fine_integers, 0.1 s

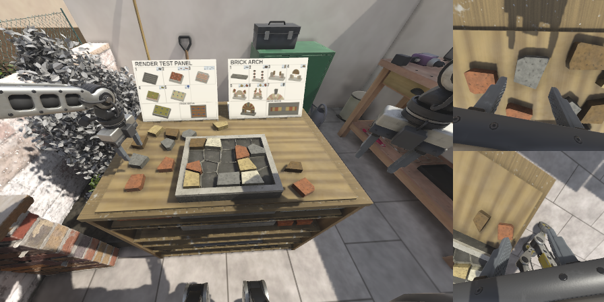R 345 -384 208, 0 0 -100, -72 -70 1, 58. L 517 330 91, 0 0 -100, 98 -20 0, 69. Base. Head -2 47. Camera 120 -3 498, 68 -3 -73, -4 -100 0
34472,-38360,20818,28898,-12175,-28,5819,51736,32983,9060,-24274,-19907,-6,6869,0,0,0,-380,8210

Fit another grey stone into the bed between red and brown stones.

34474,-38361,20818,28899,-12175,-30,5819,51740,33084,7260,-24273,-19908,-4,6869,0,2,2,-385,8210
